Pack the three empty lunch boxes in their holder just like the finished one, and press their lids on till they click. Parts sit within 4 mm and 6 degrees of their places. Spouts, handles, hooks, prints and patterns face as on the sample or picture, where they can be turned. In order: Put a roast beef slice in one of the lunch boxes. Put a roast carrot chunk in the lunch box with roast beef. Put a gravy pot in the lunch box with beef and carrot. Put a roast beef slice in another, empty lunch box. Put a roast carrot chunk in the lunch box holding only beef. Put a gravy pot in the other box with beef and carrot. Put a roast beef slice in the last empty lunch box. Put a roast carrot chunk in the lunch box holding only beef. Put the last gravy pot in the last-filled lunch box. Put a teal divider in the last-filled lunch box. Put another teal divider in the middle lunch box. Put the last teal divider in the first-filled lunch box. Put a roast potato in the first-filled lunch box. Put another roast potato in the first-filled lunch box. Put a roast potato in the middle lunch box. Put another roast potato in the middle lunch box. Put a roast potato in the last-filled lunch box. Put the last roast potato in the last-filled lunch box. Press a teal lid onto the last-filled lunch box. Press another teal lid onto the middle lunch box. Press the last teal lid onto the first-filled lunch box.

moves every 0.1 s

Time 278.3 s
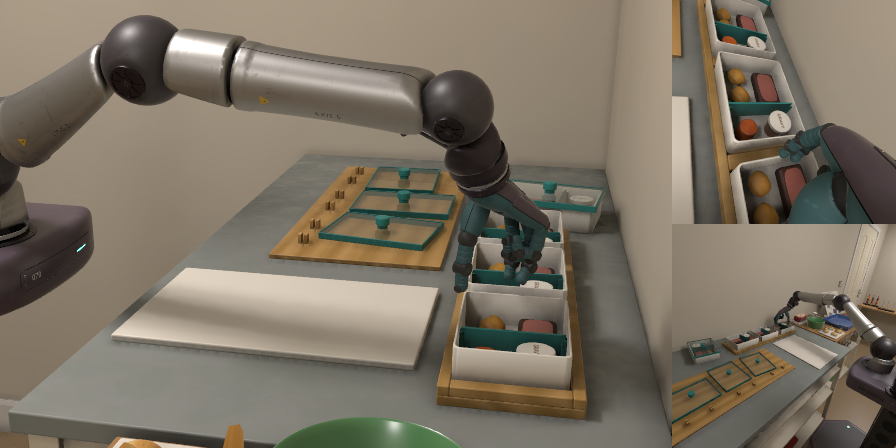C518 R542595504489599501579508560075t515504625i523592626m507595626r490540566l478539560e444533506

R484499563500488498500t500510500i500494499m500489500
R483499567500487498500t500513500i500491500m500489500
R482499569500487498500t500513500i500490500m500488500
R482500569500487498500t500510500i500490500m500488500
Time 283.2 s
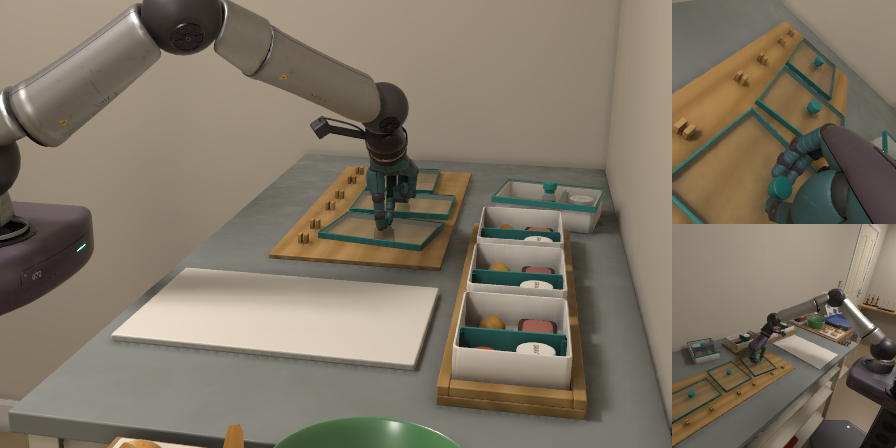C518 R517612613500600500520500598018t515531624i524564625m506563626r490540563l478539557e449523539

R499484499l501501498
R500474494500502500500r500501498
R503469485500505500500
R506469471500510500500
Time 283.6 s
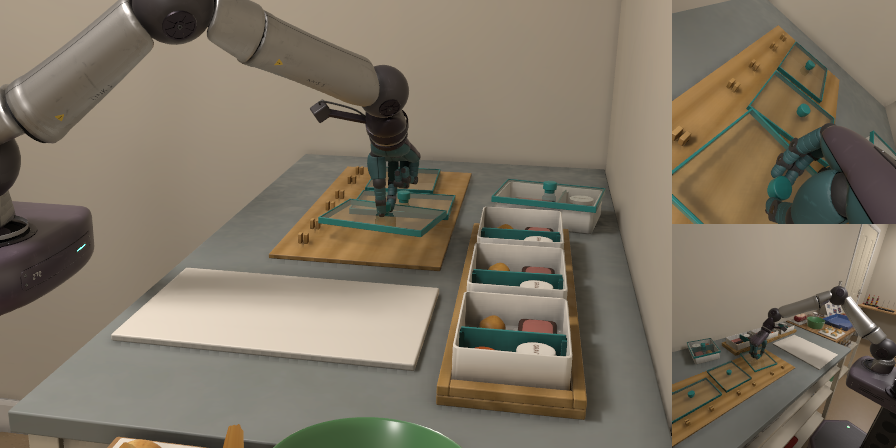C518 R518604610500600500523500597018t515530624i524564625m506563626r490541561l479540555e447520538

R510473456500514500500t500506498m500496498r500501499l500500499
R512478445500518500500t500507498i499498499m500495498r500501498
R514482438500520500500i499497499l500500498
R515487435500521500500r500501498
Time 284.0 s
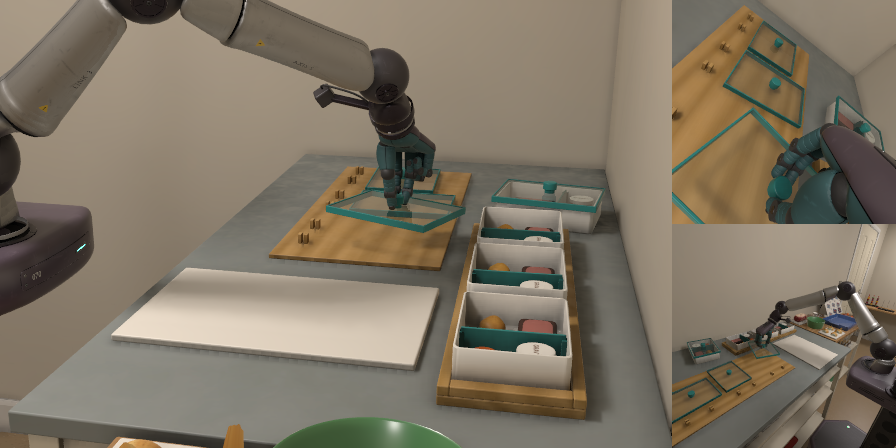C518 R521597595500600500540500592018t515531624i523563625m506563625r490542560l479540554e440513531

R516491434500522500500
R516495433500522500500l500501499
R516497433500522499500
R516498433499522500500
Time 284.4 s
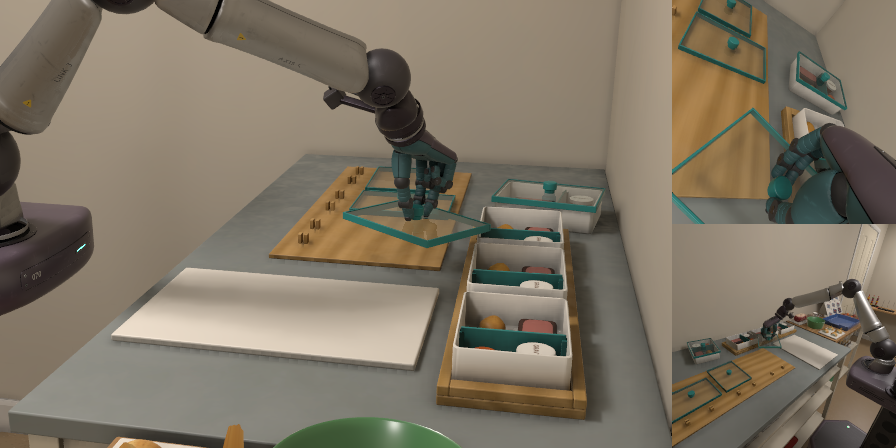C518 R528595570500600501564499576017t515531624i523563625m506563625r490542558l478541553e435509525

R516498433499522500500
R516498433499521500500
R516498433500521499500
R516498433500522499500
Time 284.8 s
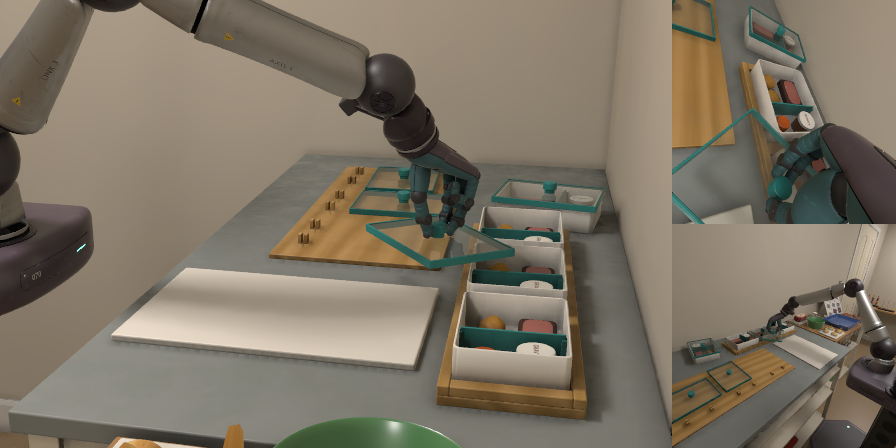C518 R534595547500600500581500558017t515531624i523563625m506563625r490542558l478541553e432509521

R515498434500522500500
R515498434500522500500
R516497434500522500500
R516498433500522500500
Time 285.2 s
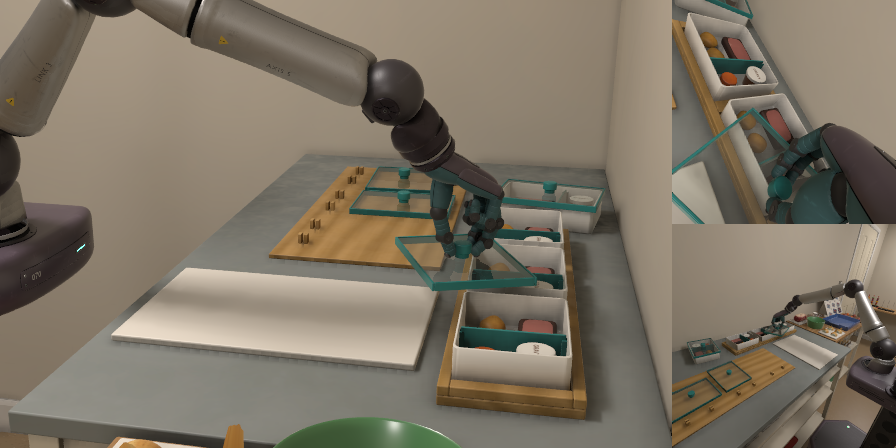C518 R539595525500600500594500535017t515531624i523563625m506563625r490542558l478541553e432510518

R516498434499522500500
R516498435499521499500
R515497436499521499500
R514498441500520499500
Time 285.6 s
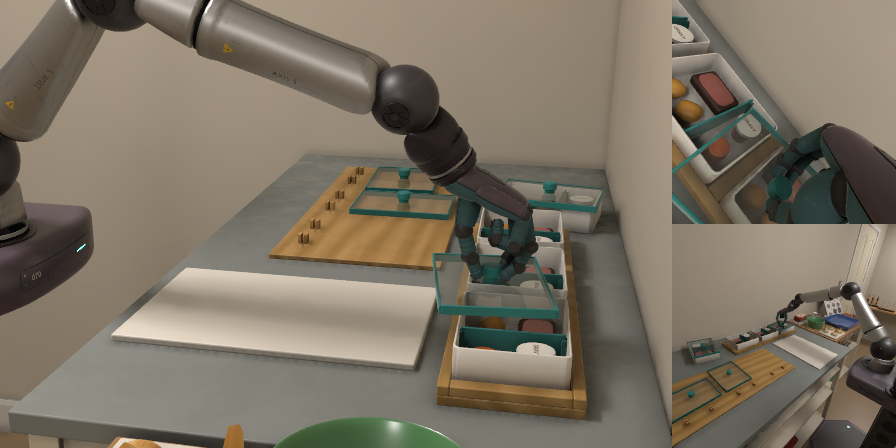C518 R544594503500600500599500511017t515531624i523563625m506563625r490542558l478541553e435514516

R512499449500517500500
R508502462500512500500
R505506476499508500500
R502507487
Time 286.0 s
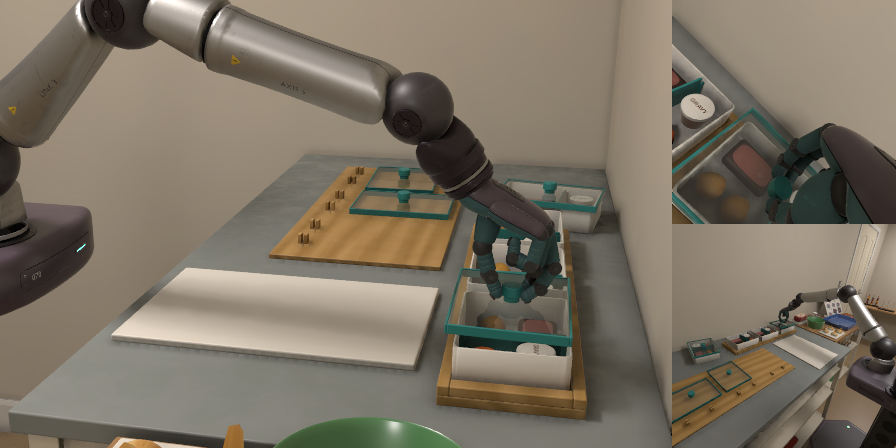C518 R547596491500600500600500497017t515531624i523563625m506563625r490542558l478541553e438518514

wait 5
R499499501
hold
hold
R500501501500499499500
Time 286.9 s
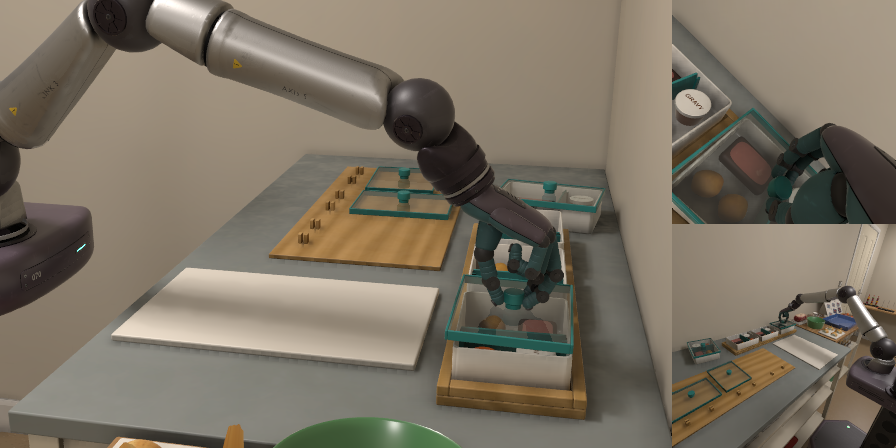C518 R548597490500600499600500496017t515531624i523563625m506563625r490542558l478541553e439519514

R500502501500497498500
R500503501
R499503500
R499503501
